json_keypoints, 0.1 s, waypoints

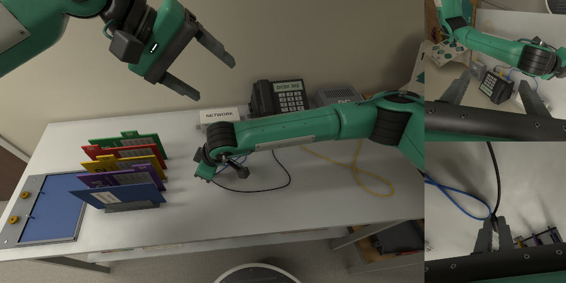R 495 165 53, 13 28 -95, -90 43 0, 10. L 484 125 416, 0 -71 -71, -1 71 -71, 79. Base. Camera 178 134 643, 59 -1 -80, -8 -100 -5
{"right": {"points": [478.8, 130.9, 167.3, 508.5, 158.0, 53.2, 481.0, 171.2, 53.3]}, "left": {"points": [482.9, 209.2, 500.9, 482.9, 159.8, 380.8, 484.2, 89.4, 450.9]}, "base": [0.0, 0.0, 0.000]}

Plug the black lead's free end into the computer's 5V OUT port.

{"right": {"points": [494.1, 46.9, 181.4, 524.1, 71.0, 67.3, 508.1, 82.9, 67.4]}, "left": {"points": [482.9, 208.6, 501.0, 483.3, 159.2, 380.8, 484.2, 88.8, 450.9]}, "base": [0.0, 0.0, 0.001]}
